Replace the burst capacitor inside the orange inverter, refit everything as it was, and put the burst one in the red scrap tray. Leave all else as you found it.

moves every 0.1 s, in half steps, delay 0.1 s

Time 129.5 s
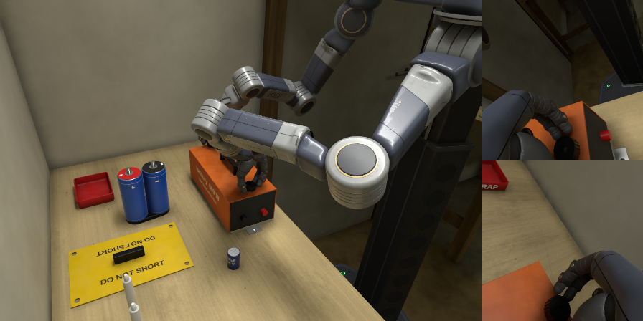C531 R480618478500600500416500555035t515522624i524572625m506572625r490540566l479539559e552595518 L509618421500600500431500427035t515478625i524429625m507428625r490460566l479461559e548567358

L500500502
L500502504
hold
hold
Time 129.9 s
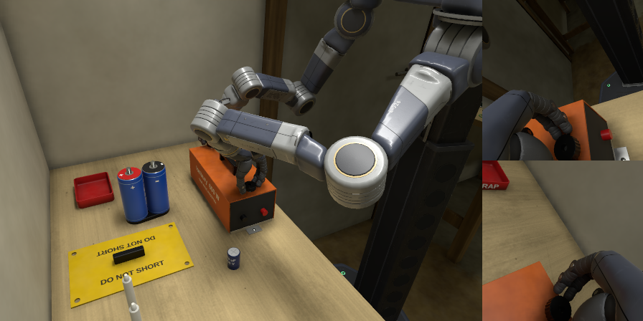C531 R479618478500600500416500554035t515522624i524572625m506572625r490540566l479539559e552595518 L508619421500600500431500427035t515478625i524429625m507428625r490460566l479461559e547567358

Rt500501500i500499500m501499500 Lt500497500i499501500m500502500
Rt500504500i500496500m501496500 Lt500494500i499505500m500505500
Rm500496500 Lt500494500m500505500
Rt500504500i500496500m500495500 Lt500499500i500505500m500505500
Rt500501500i500499500m500499500 Lt501487497i500505499m500505498
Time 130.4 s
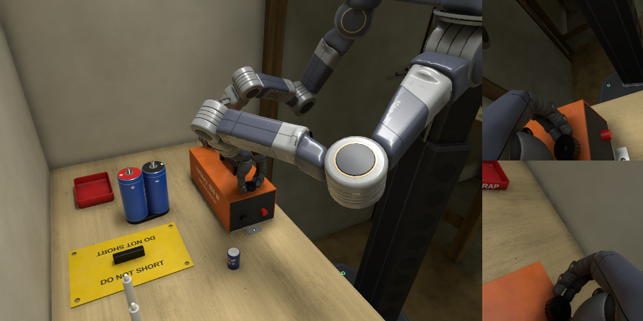C531 R479618478500600500416500554028t515525624i524568625m506568625r490540566l479539559e552595518 L508618421500600500431500427028t515475625i524432626m507433626r490460566l479461559e547567358

Rt502522493i499490497m499490496r500500498l500501499 Lt503470489i498512496m499512495r500500497l500500498
Rt504537485i498482494m499483492r500500497l501500497 Lt504461483i498517494m499516492l501500497
Rt505539482i497481493m499481491l501500497 Lt504466486i498515495m499514494r500500497
Rt505540481i497480493m500480491r500500497l501500497 L502498502500498500500t504468487i498516495m500515494r500500497l501499498
